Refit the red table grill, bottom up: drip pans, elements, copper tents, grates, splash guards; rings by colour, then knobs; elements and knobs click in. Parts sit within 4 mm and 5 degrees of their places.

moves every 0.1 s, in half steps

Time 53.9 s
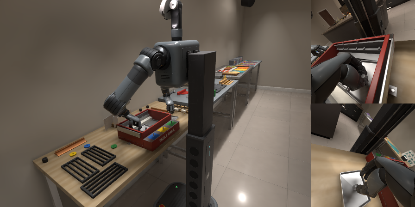C519 R527646603499600500524500403027t517525624i525568624m506568625r487540567e597569606 L458649526499599487402496480007t517465623i525440625m506443624r486457557e448569450

L511506508
L504506505509500494500
L498512496518500489500
L496512495517500488500
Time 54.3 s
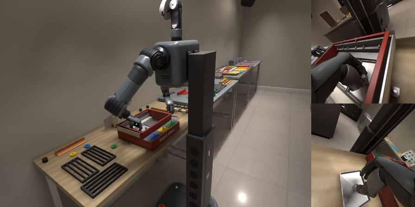C519 R527646603500600500524500403027t517525624i525568624m506568625r487540567e597568606 L459652526500600494402499480007t517465623i525441624m506443624r486457557e450569449

L496508492512500491500
L496504495
L500504497
hold
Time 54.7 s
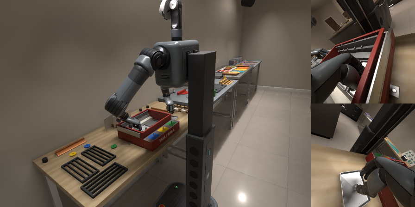C519 R527646603499600500524500403027t517525624i525568624m506568625r487540567e597568606 L459653526504600499402504480006t517465623i525441625m506443624r486457557e450569448

L500502500
hold
hold
R494518501500498500500 Lt501494499i500504499m500502500
R489538502501498498500 L500500500t500501500i500501500m500501500
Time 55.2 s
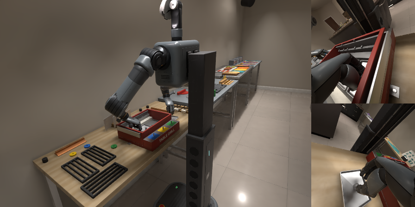C519 R526649603500600500525500403027t517525624i525568624m506568625r487540567e596569606 L459653526504600499402503480007t517465624i525440625m506443624r486457557e450569448

R492544501 Li500499500m500499500
R494540501t500504500i500498500m500497500 L498496499t500499500i500501500m500500499
R497534500t500506500i500496500m500495500 L500478497t500499500i500500499m500499500
R500524500t500506500m500495500 L501454498t500500499i500499500m500499500
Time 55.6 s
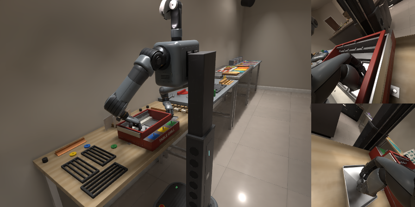C519 R525656604500600500525500403022t517528624i525567624m506566625r487540567e592572605 L459651526504600499402503480010t516467624i525439625m506442624r486457557e450569447

R503512500t500505500i500496500m500495500 L500426500t500507499i501492499m500491500r500501502
Rt500505500i500496500m500495500 L500408500t500513499i501487500m500486500r500502505
Rt500505500i500496500m500495500 L498408499500494500500t500517500i502484500m500482500r500503507
R500500500t500500499i500496500m500495500 L494422495500486500500t500516501i501485501m500484501r500502506
